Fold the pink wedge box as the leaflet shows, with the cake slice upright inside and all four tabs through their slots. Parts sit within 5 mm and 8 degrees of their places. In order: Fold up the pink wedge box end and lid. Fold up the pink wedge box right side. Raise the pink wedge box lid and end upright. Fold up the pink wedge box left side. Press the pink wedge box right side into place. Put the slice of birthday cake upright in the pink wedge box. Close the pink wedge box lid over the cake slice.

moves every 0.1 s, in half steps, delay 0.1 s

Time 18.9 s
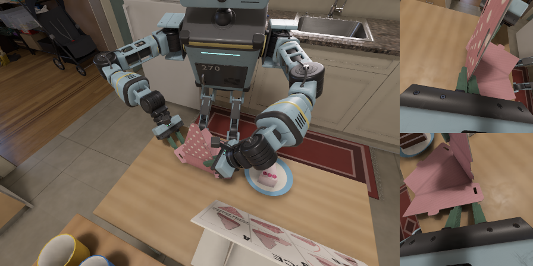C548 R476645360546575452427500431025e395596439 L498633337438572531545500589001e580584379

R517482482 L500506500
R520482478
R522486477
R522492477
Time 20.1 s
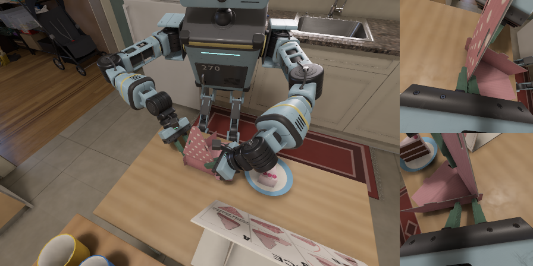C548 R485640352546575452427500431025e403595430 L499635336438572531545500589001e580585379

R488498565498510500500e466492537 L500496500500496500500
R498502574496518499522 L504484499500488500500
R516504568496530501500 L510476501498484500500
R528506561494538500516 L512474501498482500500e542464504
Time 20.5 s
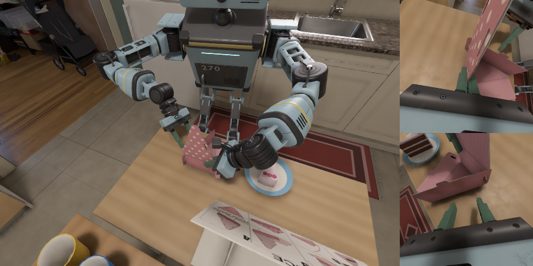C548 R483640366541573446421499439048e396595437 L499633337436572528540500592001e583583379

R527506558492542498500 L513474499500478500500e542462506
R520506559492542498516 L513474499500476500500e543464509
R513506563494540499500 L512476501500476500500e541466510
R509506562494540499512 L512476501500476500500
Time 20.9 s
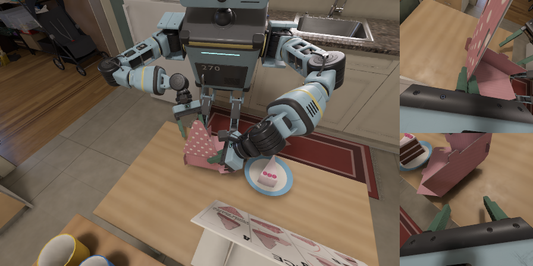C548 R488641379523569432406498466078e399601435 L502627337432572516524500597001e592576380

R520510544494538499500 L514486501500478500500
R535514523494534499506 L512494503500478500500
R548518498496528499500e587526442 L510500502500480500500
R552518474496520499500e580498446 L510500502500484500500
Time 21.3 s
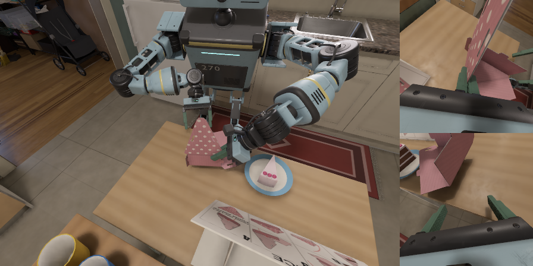C548 R494643387505566425400499493095e412610426 L504625338431572505507500600001e600569383

R534512455e545484468 L508500502500488500500
R510504443e509484490 L504502501500492500500
R499498446500498498500e494486499 L500520502
R499494454500498498485 L500538502
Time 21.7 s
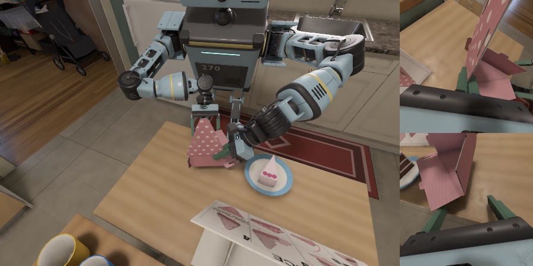C548 R500645377500565424400500499095e422609418 L506625338430572499498500600001e602566384

R499486463 L501546504
R496480466498502500472 L499548512
R499486481 L496534507
R500490494500502500478 L498518501
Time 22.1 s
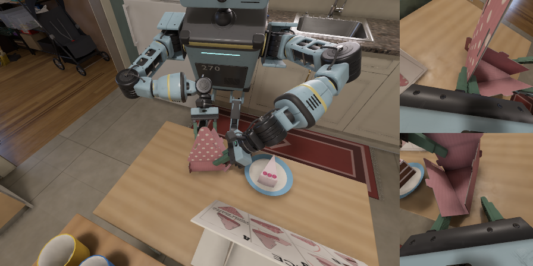C548 R500643370502565424400500498062e422606418 L506634338430572499498500600001e602571383

L500508502
R500500500500502500484 L502508500
R498504500 L502508500
R500506500500500500490
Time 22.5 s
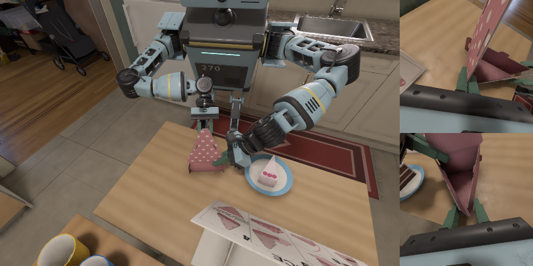C548 R500642370501565424400500499033e422606417 L506635338429571499498500600001e602572383

R500508500
R500506500
hold
R500502500500498500500
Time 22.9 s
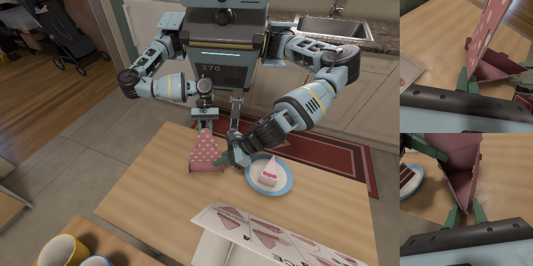C548 R500643370501565424400500499029e422606418 L506635338429571499499500600001e603573383

hold
R500502500
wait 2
L500500500500500500500
hold
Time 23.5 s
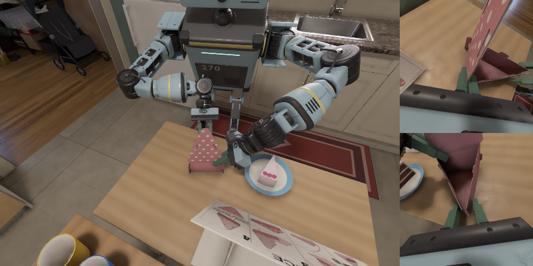C548 R500643370501564423400500499029e422606418 L506635338429571499499500600001e603573383

hold
hold
R500500500500500500515 L500500498500500500525
hold
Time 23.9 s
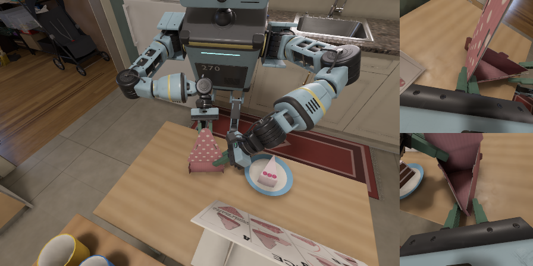C548 R500643370501565424400500499029e422606418 L506635338429571499499500600001e603573383

hold
hold
L506494501501500496500
L525478500
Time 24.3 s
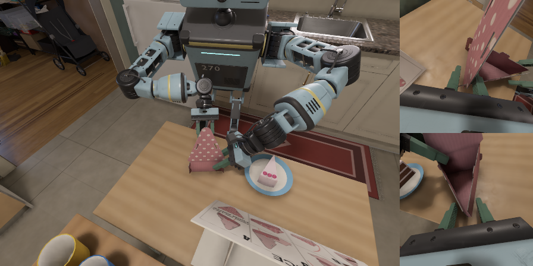C548 R500643370501565424400500499044e422606418 L506635338429570499499500600026e603573383

R500500502498500500500 L546458499499500498500
R500500506494500500500 L564440500495506497500
R499502510492500500500 L568436499486518490508
R500502515488500499500 L557450496473534483500
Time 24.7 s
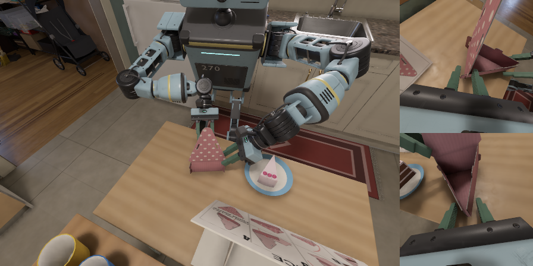C548 R500643371501563422400500499044e422607418 L515627338431572499500502600026e610568386

R498502516485500500500 L545466493463548476514e502474509
R499502512489500501500 L541476492461556474500e492474506
R500502508494500500500e502498499 L541478492464558472506
R501502504496500499500 L544482490466558473500
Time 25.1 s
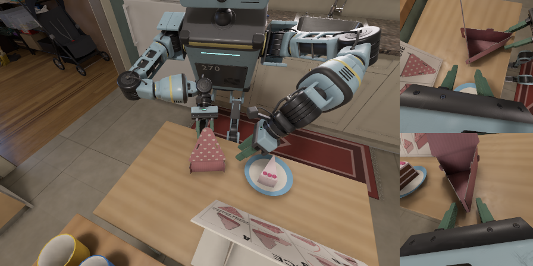C548 R499644374501556417400500499044e422609419 L526618337443582500534524591040e613562389

L544486488470560474507
R500500500 L546496491473562475500
L546504491476564473506
L546512491480564474500
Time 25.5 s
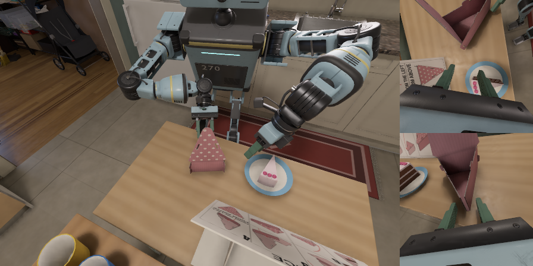C548 R499644374501554416400500499044e422609418 L536615335461592500575532557053e612560389

L544518490484564475506e486498497
L541524492486566474500
L539526493488568474507
L539530493492568475500
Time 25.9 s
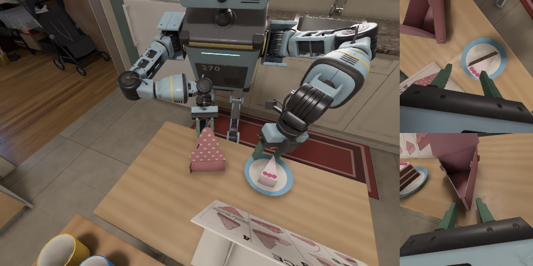C548 R500644374501554416400500499044e422609418 L546619333480598501598520509065e609560388

L537528493496562476503
L528522495497548481500
L517514496497532487500
L509506498500516494500
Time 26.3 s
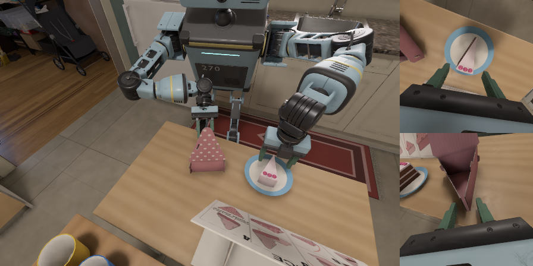C548 R500644374501554416400500499044e422609418 L553625331497600500593503464075e607562387

hold
L500500500
hold
hold
L498514501500498500494e498500500
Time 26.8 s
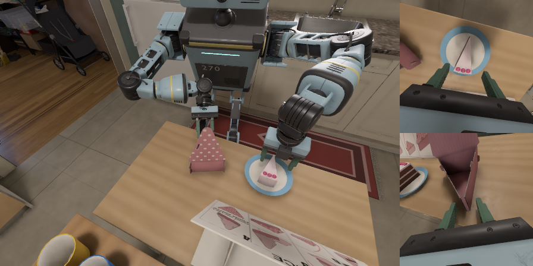C548 R500644374501554416400500499044e422609418 L554626331500600500591500458075e607563386

L495530505500496500482e499506498
L495544505500496500500e497512495
L497550503500498500494
L497544503
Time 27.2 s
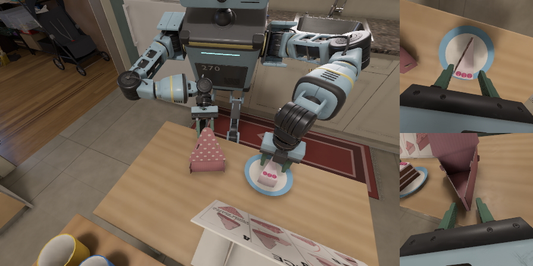C548 R500644374501555416400500499044e422609418 L554633332500600500592500460052e606564386

L500532502
L500516500
hold
hold
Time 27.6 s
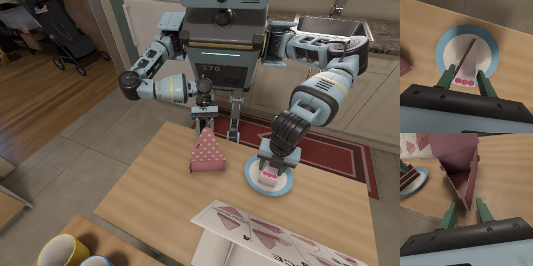C548 R500644374501554416400500499044e422609418 L553639332500600500592500460051e606567385

L500500500500498500484
hold
L500500500500500500500
hold
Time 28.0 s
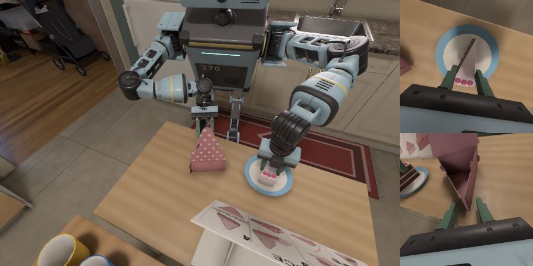C548 R500644374501554416400500499044e422609418 L553639332500600500592500461041e606567385

hold
hold
L500492500
L500482502
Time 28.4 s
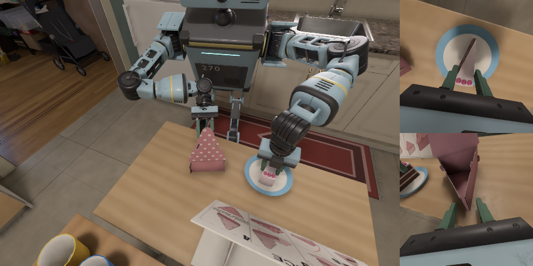C548 R500644374501554416400500499044e422609418 L553639332500600500592500460038e606567385

L492464508500494500500
L483446516500490500500
L472426528500486500500
L462418538498482500500e490450516
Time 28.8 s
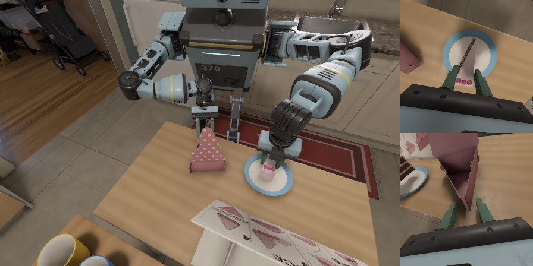C548 R500644374501554416400500499044e422609418 L551630335500600500594500465037e606564386

L448428551498480500500e482448516
L439448563500478500500e481466510
L429470569500480500500e477484502
L421484567500480500500
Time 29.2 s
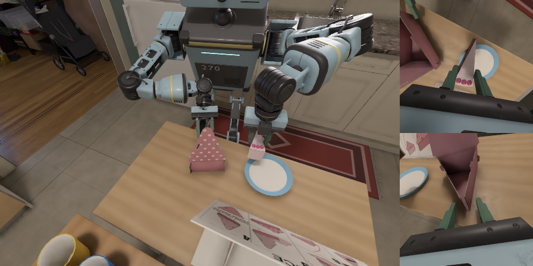C548 R500644374501554416400500499044e422609418 L539616347500600500598500480037e603554389

L412488554500480500500
L403490541500480502500
L399494526500482502500e414490497
L399496508500484500500e403500498
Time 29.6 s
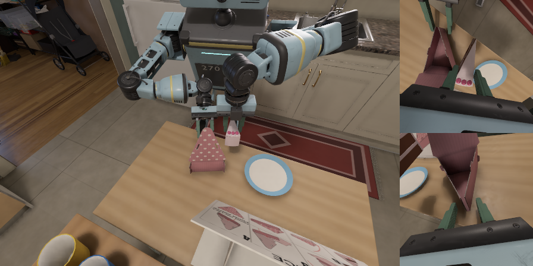C548 R500644374501554416400500499044e422609418 L519614359500600500600500495037e592551388

L402502479500490500500e398520497
L413514461e400534497
L444524469e435532498
L477530486e472524495
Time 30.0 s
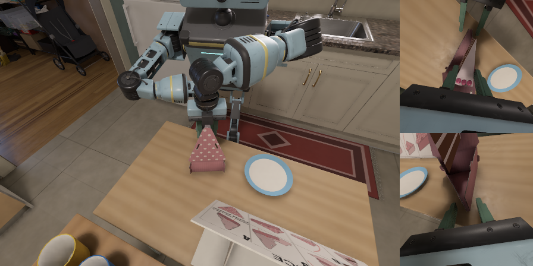C548 R499644374501555416400500499044e422609418 L499615354501600501600499502037e569555388

L495520495e494508499
hold
hold
hold
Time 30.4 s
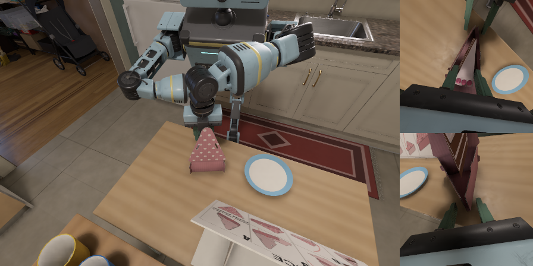C548 R500644374501554416400500499044e422609418 L497619353500600500600500501037e565558388

hold
L505514503500498500500
L509530506
L507542506
L503548505
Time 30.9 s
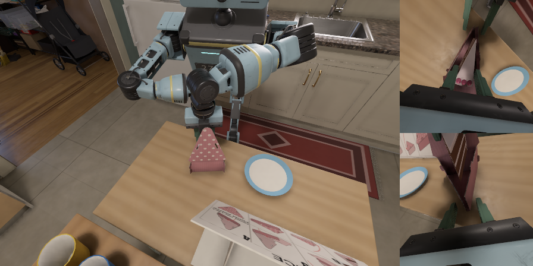C548 R500644374501554416400500499044e422609418 L498622354500600500600500502037e567558387

L501550502
L502548500
L500542500
L500534500
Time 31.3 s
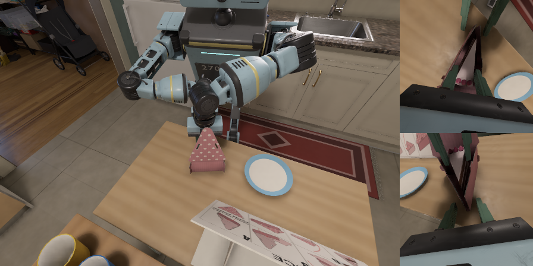C548 R500644374501555416400500499044e422609418 L499633354500600500600500502037e567563385

L500522502
L500512500
L500506500
hold
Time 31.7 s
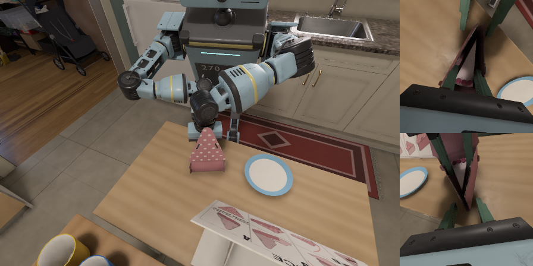C548 R500644374501554416400500499044e422609418 L499638354500600500600500502037e567566384

hold
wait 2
L500498500500500500508
hold
L500500500
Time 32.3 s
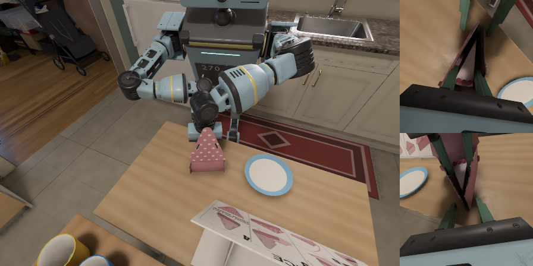C548 R500644374501554416400500499044e422609418 L499639354500600500600500502039e567566384

hold
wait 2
L500494500
L500484500
L500462500500498500500
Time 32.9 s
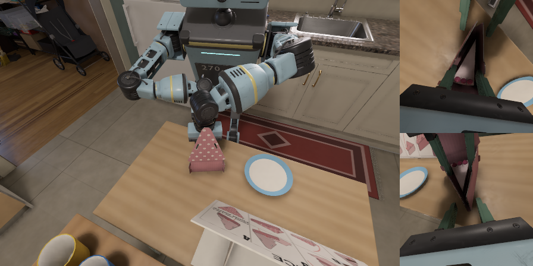C548 R500644374501554416400500499044e422609418 L499638354500600500600500502045e567566384

L502436500e503466511
L506416501505488505497e514458512
L512408503510474509500e526460511
L520408501515460512500e537466507
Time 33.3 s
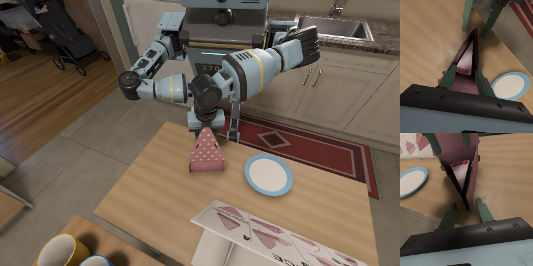C548 R499644374501554416400500499044e422609418 L499623355498600502600502509045e569560386

L526414496521450516500e546474505
L533428486522442518500
L538448472524440520500
L541464461524440520497
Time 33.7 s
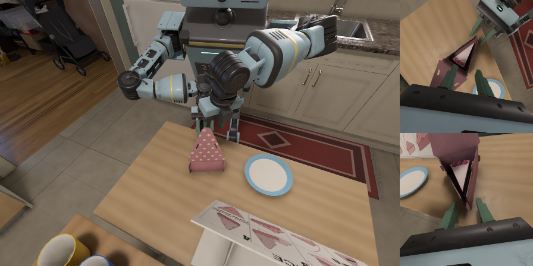C548 R500644374501554416400500499044e422609418 L506605353482597514587509548042e578553387

L542474457524440520500
R499500496 L531476452524438520497
R499500487 L514478446524438518500e521510499
R500500484 L483484444522442518497
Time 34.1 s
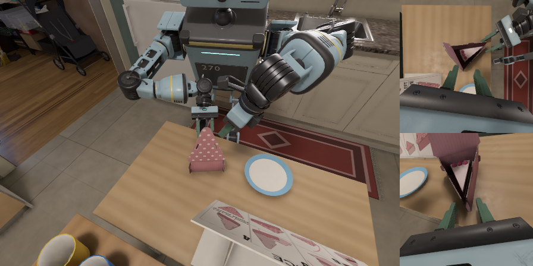C548 R500644373501554416400500499044e422609418 L513598342459589518554508584036e590556386

R500500484 L444492445518448517500
R499500487 L425498462514464512497
L430500491505482505500
L451500508500494502497
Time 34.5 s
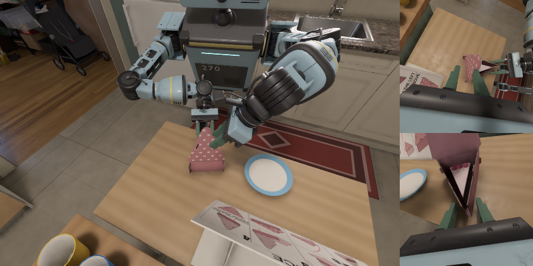C548 R499644370501555416400500499044e422608418 L502597333445582514523499597030e583560384

hold
R502500500 L498500501500502500497
L500500500
L498500501500500500497
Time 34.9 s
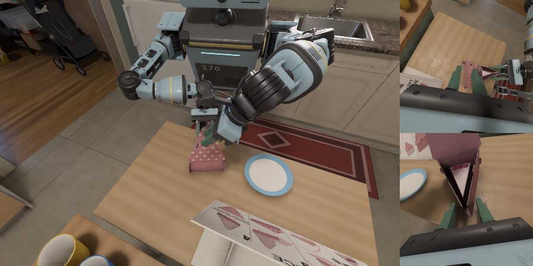C548 R500644370501554416400500499044e422608418 L498596334444582513522500597024e579560384

hold
L502500500500500500497
hold
L500500500500500500497
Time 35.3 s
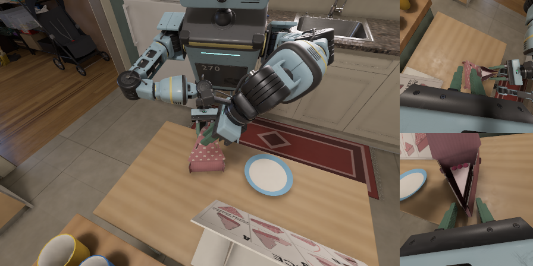C548 R500644370501554416400500499044e422608418 L498596334444582513522500598018e579560384

R500500500500500500497
L500500500
R498500500500500500497
hold
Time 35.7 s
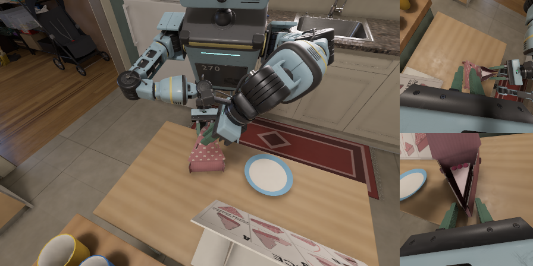C548 R500644370501554416400500499038e422608418 L498596334444582513522500598015e579560384

R500500500500500500497
L500500500500500500497
R500500500500500500497 L500500500500500500497
hold
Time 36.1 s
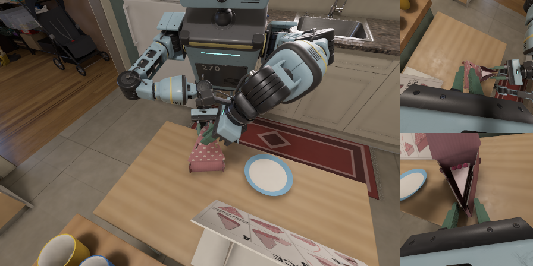C548 R499644370501554416400500499032e422608418 L498596334444582513522500598012e579560384

R500500500500500500497
hold
R500500500500500500497
hold
R500500500500500500497 L498500508
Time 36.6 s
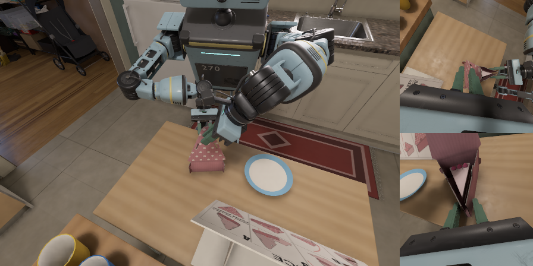C548 R499644370501554416400500499030e422608418 L498596334444582513522500598012e579560384

R500500500500500500497 L496502524
R500500500500500500497 L496508542
R500500500500500500497 L495516561e547476510
R500500500500500500497 L495528569e547476512
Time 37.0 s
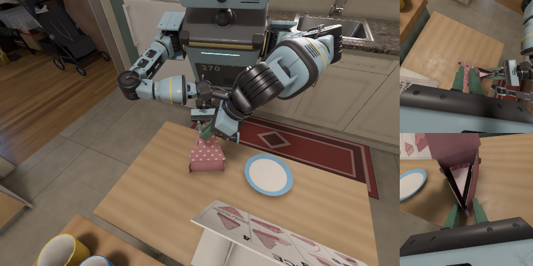C548 R499644370501554416400500499029e422609418 L497598341444582513522500598012e583558385

R500500500500500500497 L497540569
R500500500500500500497 L499550562500500500500
R500500500500500500497 L499556553
R500500500500500500497 L499564543
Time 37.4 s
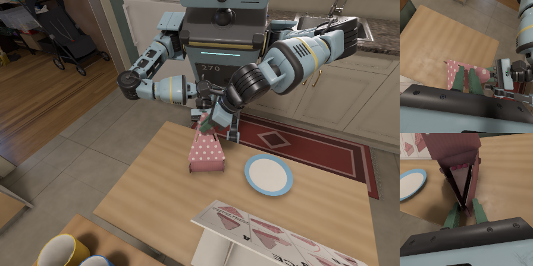C548 R499644370501554416400500499029e422608418 L496607355444582512522500598012e592555387

R500500500500500500497 L497570534
R500500500500500500497 L498568524
R500500500500500500497 L500562515e498516493
L502550507
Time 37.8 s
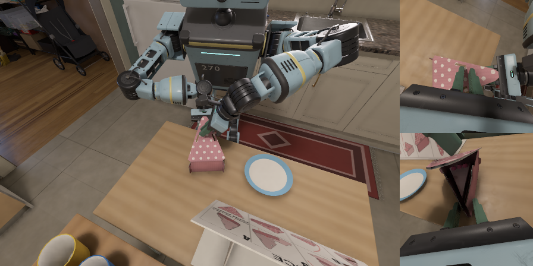C548 R499644370501554416400500499029e422608418 L495622362444582513522500598012e595559385

R500500500500500500497 L500534502
L500526502
R500500500500500500497 L500524502
R500500500500500500497 L500518502
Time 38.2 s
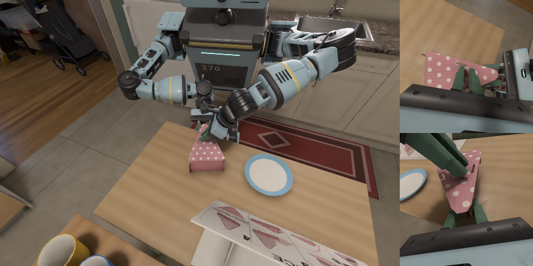C548 R499644370501554416400500499029e422608418 L496630363444582513522500598012e594561384

R500500500500500500497
R500500500500500500497
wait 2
R500500500500500500525 L502476500
R501498504502500500500 L506450501500500500507
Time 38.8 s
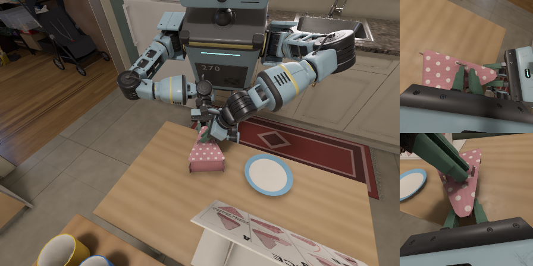C548 R499644370501554416400500499029e422608418 L495631363444582512522500598012e594562384

R500496523506500500500 L528436503
R499490543512500501500 L553434509500500500515
R492480558520500501500e492482500 L571438512e569468530
R482468564525500500500e483472504 L579446514500500500508e577480532
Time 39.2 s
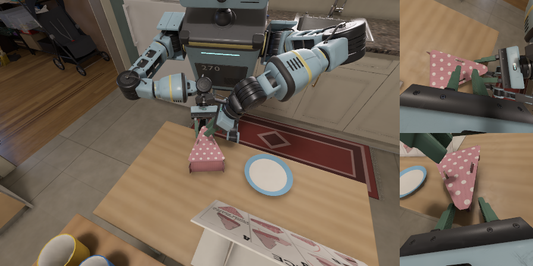C548 R499643375501559419400500498054e421608418 L502619364444582512522500598028e601557387

R464456545525500500500e466464512 L579452516e582502527
R450446518525502500500e453454521 L577454515502500500504e580514526
R445442507523502500500 L564462510e562514524
R445442507520500501500 L546474507e541508519
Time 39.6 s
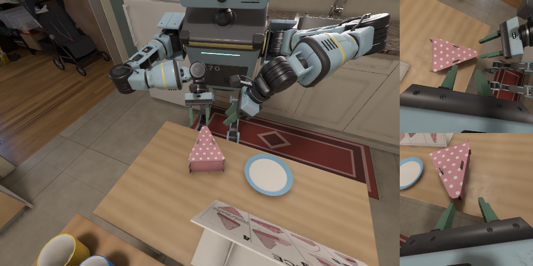C548 R492634385501572431400500499054e414600421 L519607367444582512521500598040e619556394

R453452505516500500500 L523488506e521510507
R468464502513500499500
R484482500
R494494499502500500500
